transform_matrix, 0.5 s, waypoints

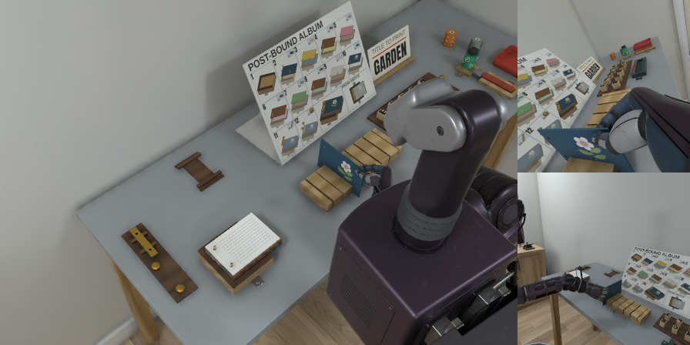R 429 -297 903, 90 17 -40, 18 -98 -3, 0, tips 13 33 104, 15 43 104, 6 43 105, -10 44 102, -23 41 92. Base. Camera -155 359 1895, 55 -34 -77, -53 -85 0
matrix: 0.403 0.179 0.898 0.429 0.048 -0.983 0.175 -0.297 0.914 -0.028 -0.405 0.903; gripper: 0.000; thumb: 0.013 0.033 0.104; index: 0.015 0.043 0.104; middle: 0.006 0.043 0.105; ring: -0.010 0.044 0.102; little: -0.023 0.041 0.092
base: 0.000 0.000 0.000

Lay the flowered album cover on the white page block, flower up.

matrix: 0.397 0.187 0.898 0.429 0.043 -0.982 0.186 -0.297 0.917 -0.035 -0.398 0.938; thumb: 0.017 0.062 0.088; index: 0.017 0.030 0.098; middle: 0.004 0.034 0.100; ring: -0.009 0.038 0.100; little: -0.023 0.042 0.092
